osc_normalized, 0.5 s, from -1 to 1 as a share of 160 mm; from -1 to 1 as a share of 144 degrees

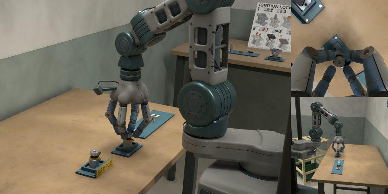R 463 69 62, 0 -1 -100, 31 -95 1, 31, tips 0 -25 158, 25 0 158, 0 25 158, -25 0 158. Camera -353 1112 594, 56 -77 -31, -80 -60 6

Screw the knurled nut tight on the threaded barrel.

[-0.002, -0.001, 0.000, 0.002, 0.001, 0.394, 0.74, 0.000, 0.039, 0.000, -0.030, 0.000, 0.000, 0.000, -0.042, 0.000, 0.042, 0.000, 0.001]
